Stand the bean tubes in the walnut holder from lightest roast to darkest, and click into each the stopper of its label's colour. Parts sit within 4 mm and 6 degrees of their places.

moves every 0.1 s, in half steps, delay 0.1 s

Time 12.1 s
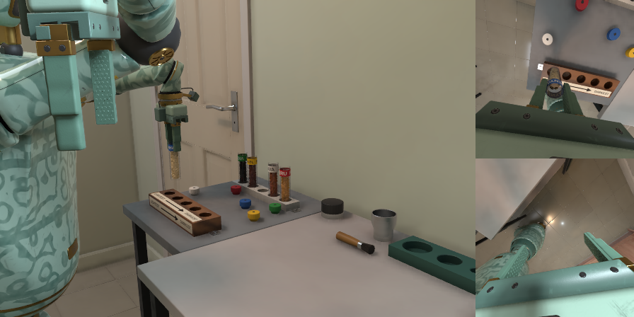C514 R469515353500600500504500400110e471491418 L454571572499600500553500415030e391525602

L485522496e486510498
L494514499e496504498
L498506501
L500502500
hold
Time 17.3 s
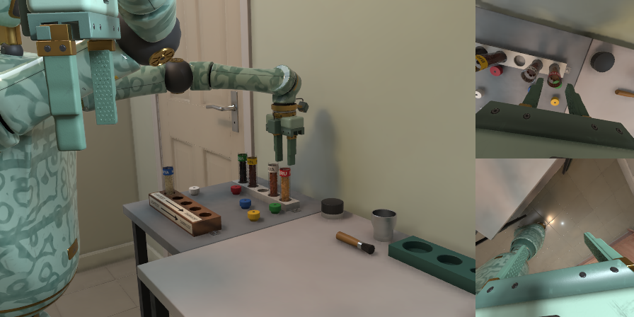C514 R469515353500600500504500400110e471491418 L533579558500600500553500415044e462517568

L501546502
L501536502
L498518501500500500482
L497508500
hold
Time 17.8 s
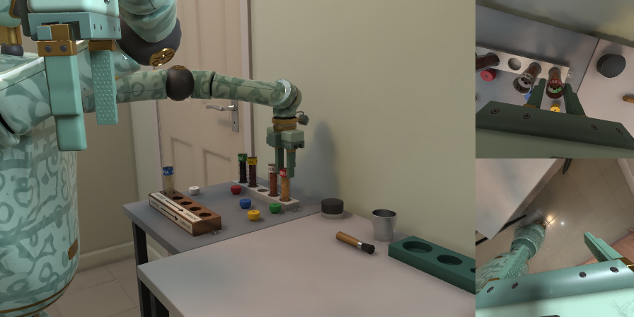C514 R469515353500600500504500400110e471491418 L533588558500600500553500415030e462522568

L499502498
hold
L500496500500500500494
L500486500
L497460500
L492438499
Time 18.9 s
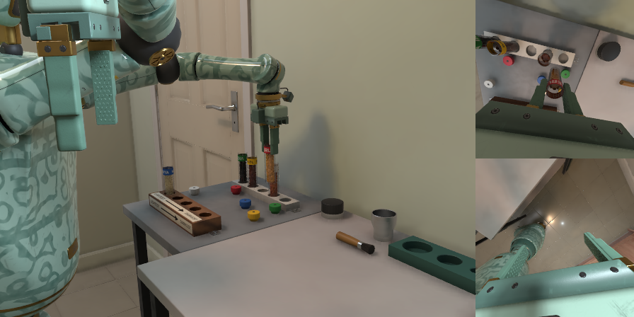C514 R469515353500600500504500400110e471491418 L520571558501600500553500415030e453512578

L394496501498500504500
L394500501
L393500499
L394500501
L392500502
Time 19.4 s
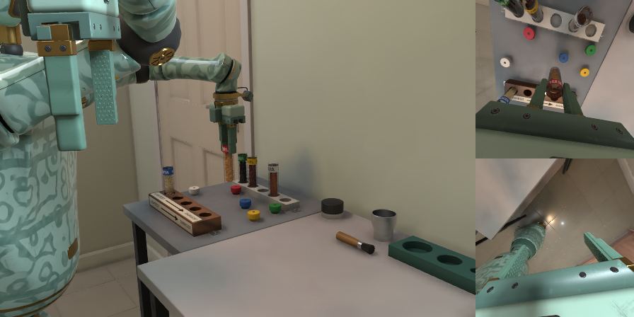C514 R469515353500600500504500400110e471491418 L492570558500600500553500415030e431512594

L393502499
L396502499
L401508500
L411514500
L441522501
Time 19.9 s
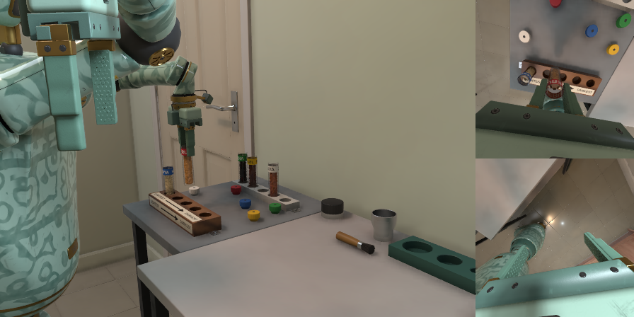C514 R469515353500600500504500400110e471491418 L464571559500600500553500415030e408519602

L468528501
L487522499
L494512499498500501500
L497506500
L500504500
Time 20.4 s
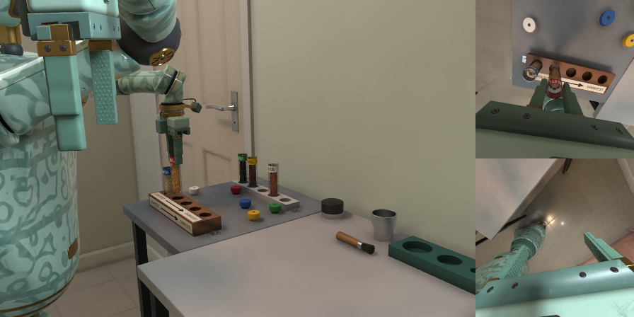C514 R469515353500600500504500400110e471491418 L458576559499600499553500415030e401523603

hold
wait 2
L498500501
L500506503
L500522503
L501534502
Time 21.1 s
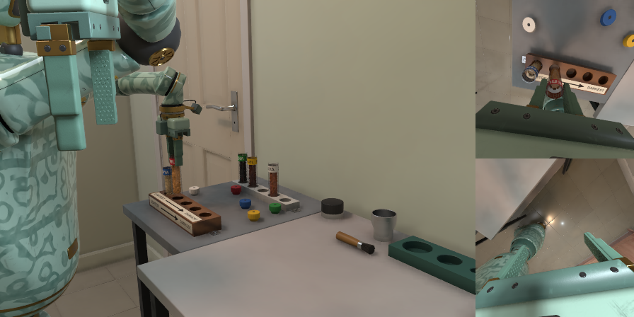C514 R469515353500600500504500400110e471491418 L458577559499600499553500415030e400523603

L500540500
L498538501
L498526501
L500512500
hold
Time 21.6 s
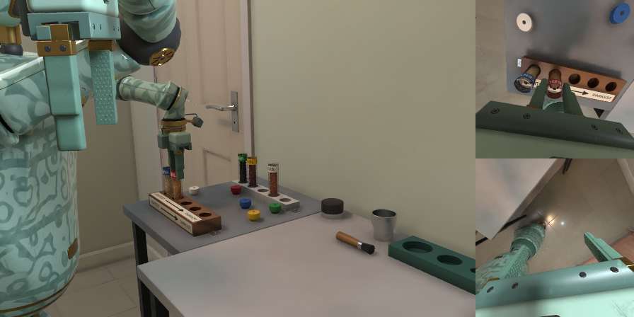C514 R469515353500600500504500400110e471491418 L458587559498600499553500415030e401524603

hold
hold
L499500498500500500514
L499498498
L500490500
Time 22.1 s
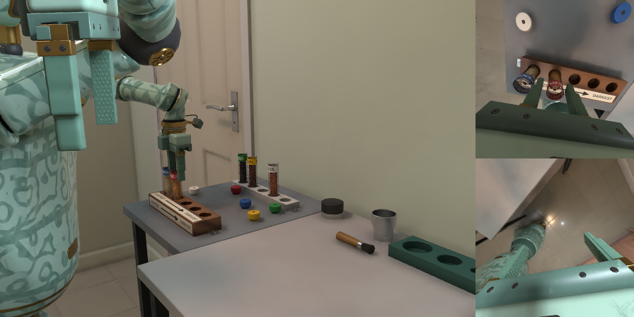C514 R469515353500600500504500400110e471491418 L458587559498600499553500415044e401524603

L500480500
L500462500
L506444501
L531444505
L561452510
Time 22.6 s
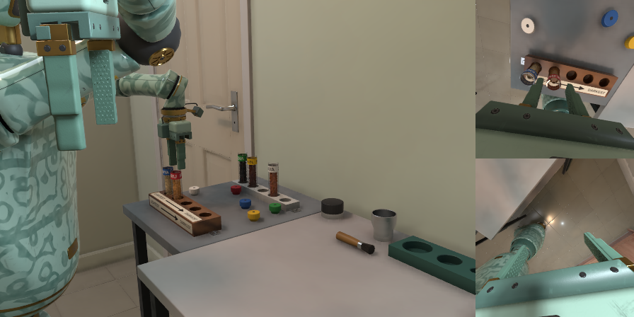C514 R469515353500600500504500400110e471491418 L459578559499600499553500415044e401523603

Re499500498 L585470512e569466489
L599484514502500499500e578462485
L605492518e580468477
L606498517e579476472
L606500517e581482465
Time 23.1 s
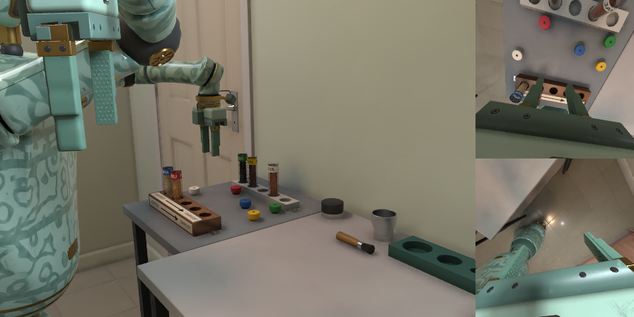C514 R469515353500600500504500400110e471491418 L485572563498600499553500415044e420514599

L606500517e576486462
L606502517
L605504518
L599508517502500496500
L588512515
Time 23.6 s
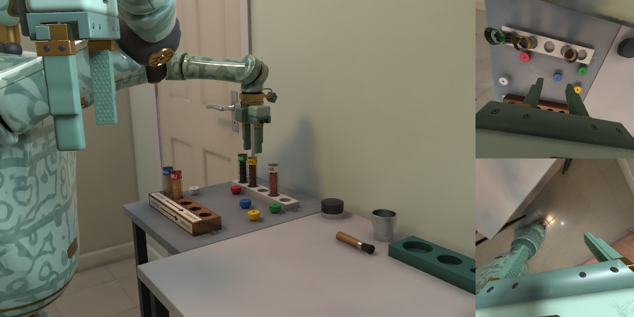C514 R469515353500600500504500400110e471491418 L514572568498600499553500415044e443511587

L563520511
L533528508
L514524505
L502514503
L500506500
